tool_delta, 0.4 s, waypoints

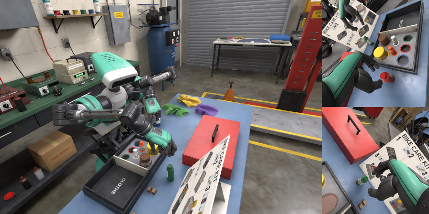R -19 496 503, -1 100 0, 100 1 -4, 39, tips 15 20 124, 23 73 125, 6 74 126, -10 40 66, -22 39 59. L -81 538 776, 0 100 0, -27 0 96, 32, tips 15 -23 124, 24 -70 125, 6 -71 125, -10 -40 66, -21 -39 60. Base. Camera 663, -3 49 87, 100 5 0

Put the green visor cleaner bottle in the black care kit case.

R502527538499500505501t500500500i500499500r500500499l501500499 L501500507500500500501t500500500i500500500m500501500r500500500l501501500 B500500500
